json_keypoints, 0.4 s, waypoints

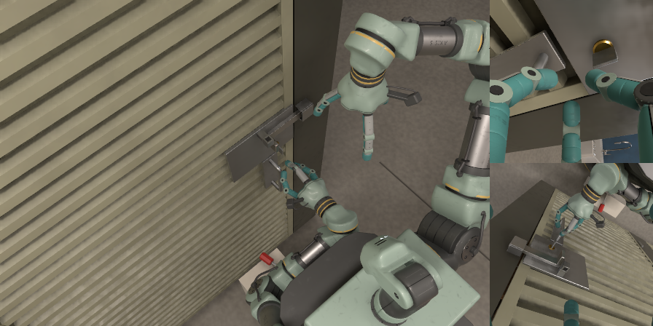R 322 -209 1378, 0 0 -100, 0 100 0, 142, tips 0 -82 147, 71 41 147, -71 41 147. L 472 -157 997, 99 -8 -15, 15 6 99, 30, tips 0 23 146, 20 -11 147, -20 -11 147. Camera 29 224 2176, 41 -22 -89, -62 -78 -10
{"right": {"points": [321.9, -209.3, 1498.2, 321.6, -290.0, 1378.0, 321.7, -127.9, 1378.4], "thumb": [0.0, -81.8, 146.7], "index": [70.7, 40.8, 146.7], "middle": [-70.7, 40.8, 146.7]}, "left": {"points": [353.3, -147.3, 1014.9, 475.4, -155.5, 1021.8, 467.7, -158.3, 972.3], "thumb": [0.0, 23.4, 146.4], "index": [20.2, -11.3, 146.6], "middle": [-19.6, -11.3, 146.8]}}

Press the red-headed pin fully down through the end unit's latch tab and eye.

{"right": {"points": [322.3, -208.5, 1498.2, 322.1, -289.5, 1378.2, 322.1, -127.4, 1378.3]}, "left": {"points": [356.7, -53.2, 931.3, 465.8, -85.3, 885.6, 437.9, -81.6, 844.0], "thumb": [0.0, 23.5, 146.2], "index": [20.2, -11.1, 146.5], "middle": [-19.2, -11.2, 147.0]}}
